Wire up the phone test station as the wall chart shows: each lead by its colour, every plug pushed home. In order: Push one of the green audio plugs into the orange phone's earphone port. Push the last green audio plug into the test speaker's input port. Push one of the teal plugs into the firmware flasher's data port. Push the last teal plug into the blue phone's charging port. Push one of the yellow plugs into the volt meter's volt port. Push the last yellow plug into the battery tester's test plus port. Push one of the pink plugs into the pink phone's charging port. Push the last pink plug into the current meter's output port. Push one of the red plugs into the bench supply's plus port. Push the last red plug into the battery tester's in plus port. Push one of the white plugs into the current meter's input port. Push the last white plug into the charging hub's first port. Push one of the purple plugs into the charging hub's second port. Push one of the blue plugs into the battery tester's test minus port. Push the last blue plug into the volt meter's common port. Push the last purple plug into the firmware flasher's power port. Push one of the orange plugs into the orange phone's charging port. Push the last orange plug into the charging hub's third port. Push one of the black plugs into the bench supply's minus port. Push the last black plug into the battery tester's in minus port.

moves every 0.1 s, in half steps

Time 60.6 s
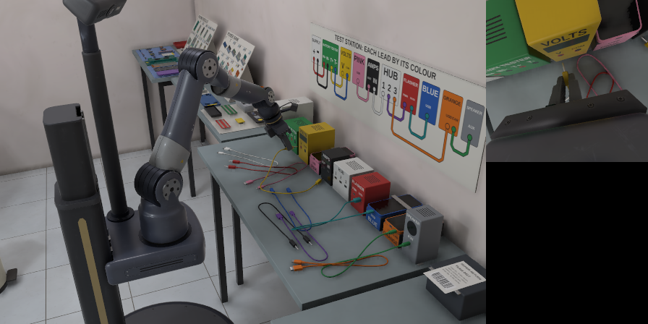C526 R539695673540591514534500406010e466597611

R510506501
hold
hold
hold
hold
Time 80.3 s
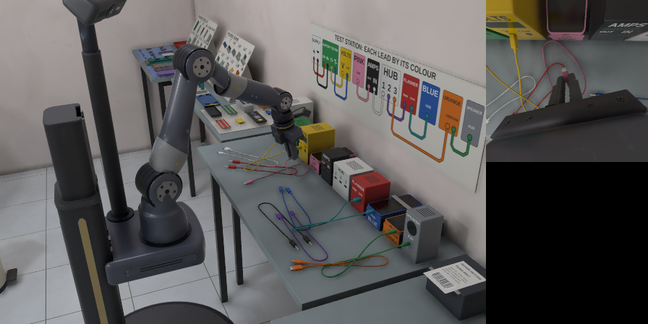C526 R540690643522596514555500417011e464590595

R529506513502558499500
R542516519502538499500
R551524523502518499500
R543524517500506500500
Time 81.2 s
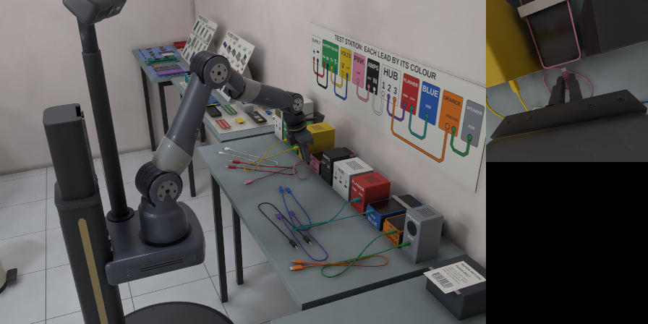C526 R552696649525596509534500406011e475597603

hold
R503498501
R507498503
R511500503
R514500503501500497500
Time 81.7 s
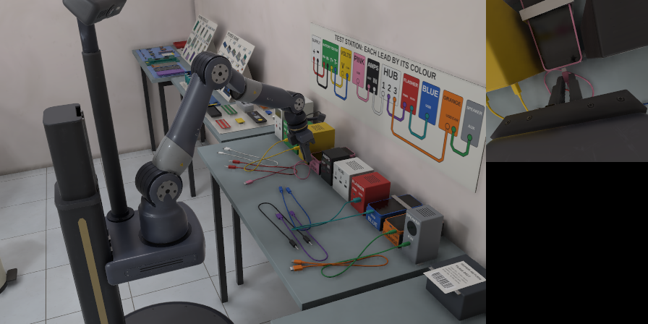C526 R553696649525596509534500406011e476598603

R519500505504500491500
R526500508504500488500
R524498509502500499500
R517496506496500509500
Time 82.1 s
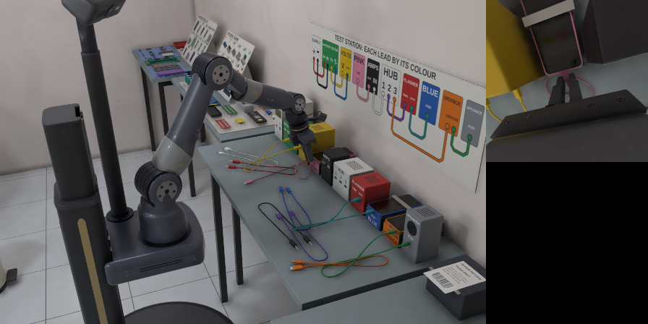C526 R555696650526596509533500406011e477599604

R517498506499500503500
R517500506504500491500
R517500506506500487500
hold
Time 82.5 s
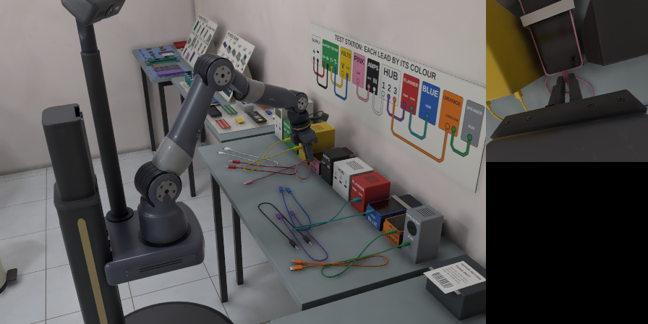C526 R555696650524597509533500406011e478600604

hold
R505498501
R497498499
R496498498
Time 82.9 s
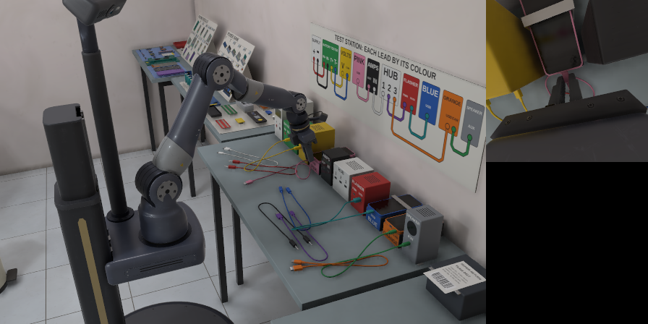C526 R555696650527596510533500406011e477599603

R496498498
hold
hold
R496498498500500500510
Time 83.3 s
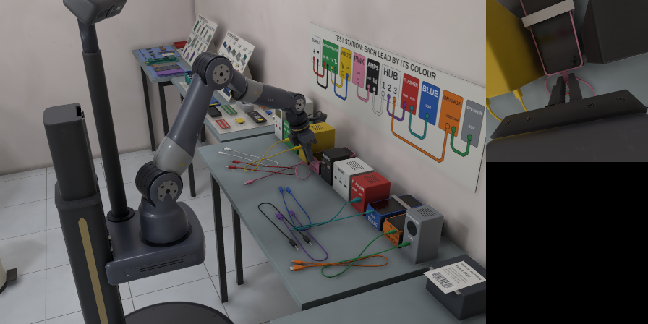C526 R555696650527596510533500406011e476598603

R496498498500500500507
hold
hold
R499490498
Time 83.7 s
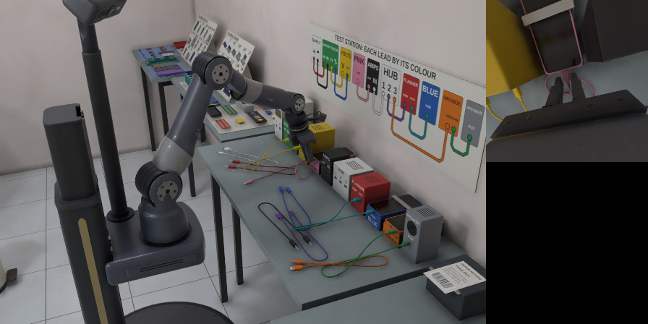C526 R554696650527596510533500406018e476598603

R496472498
R484454493500494500500
R464442487500486500500
R453448484500470500500
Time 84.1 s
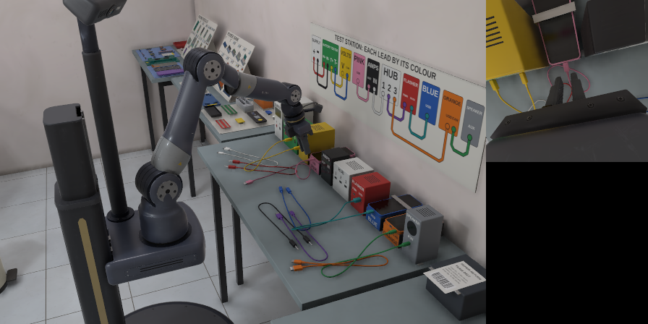C526 R549686648527596512541500409018e471594600

R450470483502448499500
R454492486502434499500
R457498486502428499500
R461500486502426499503
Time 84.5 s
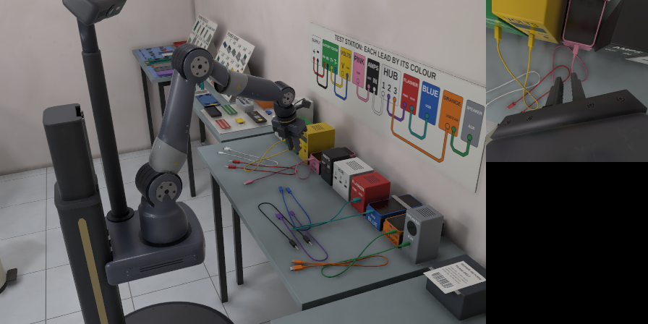C526 R540684645519595525579500439018e463589593

R462500488502426499500
R463500489502426499500
R465498488504426500500
R465500488503426501500
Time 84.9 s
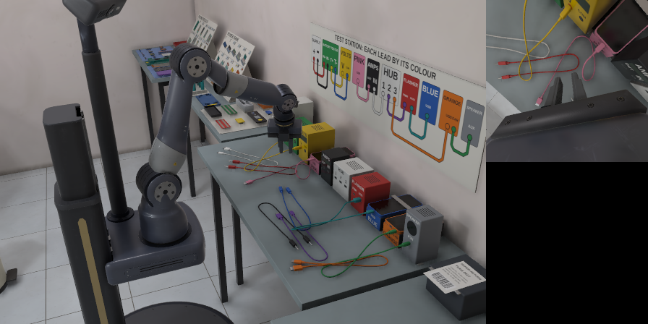C526 R532684643503594534599500489021e463588590

R466500490503426501500
R468500489503424501503
R468498489504426502500
R466498490504426502500
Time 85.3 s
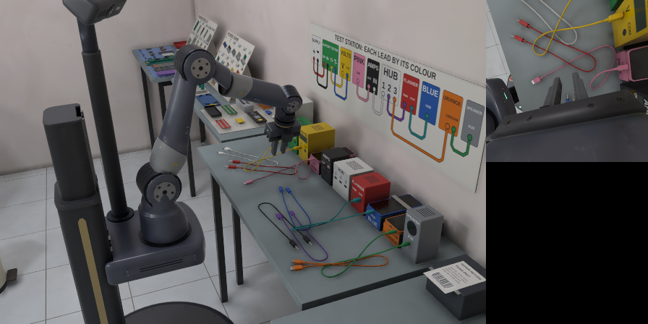C526 R525684641484593532590500544024e465589590

R468500489501428502500
R468500489501426502500
R466498490502426503500
R465498488502428503503
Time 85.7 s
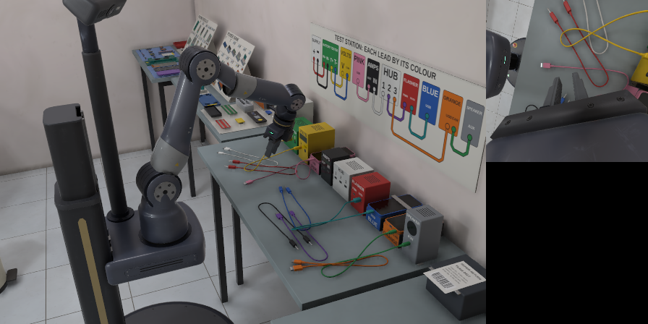C526 R518684639468593520552500585024e468591592

R465498488502426503500
R465500488500428504500
R462500488500426504500
R457502486500428504500
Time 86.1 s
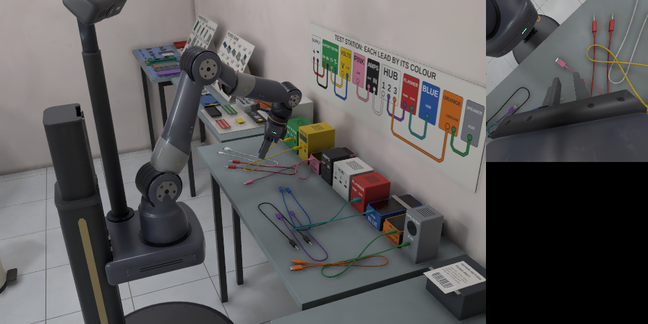C526 R510684637460591500500500600027e469592596

R456506485500430504500
R459522485499442503503
R462546488498464501500
R473552490498484501500
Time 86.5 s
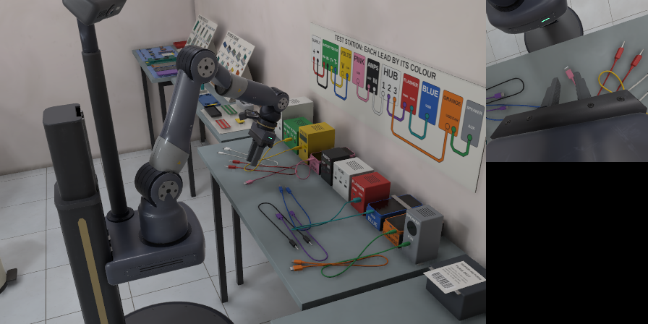C526 R501691634461591485464501593030e466592599

R490542495500494500500
R499524498
R499510498
hold
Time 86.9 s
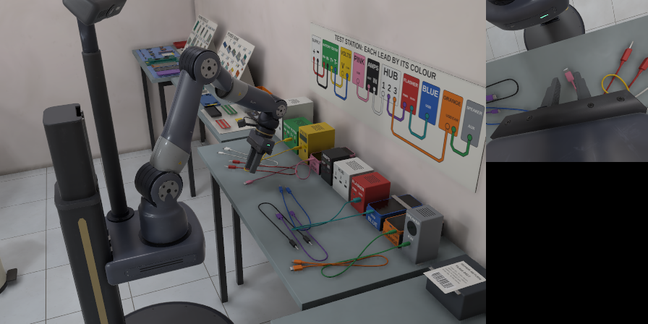C526 R501696634461591484463500593030e468593601

hold
hold
R500510500
R500522500500502500500
R499534498
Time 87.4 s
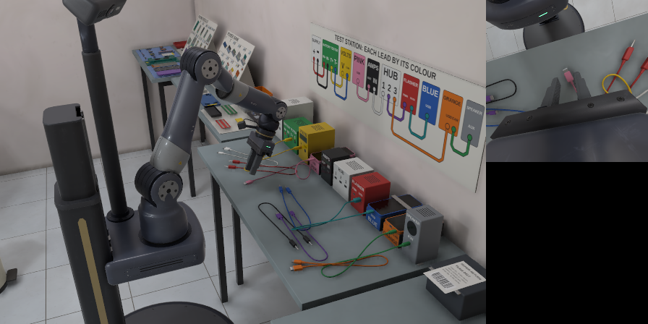C526 R501698634461591484464500593030e469594602

R499538498500502500500
R500534500
R502528499
R499520498
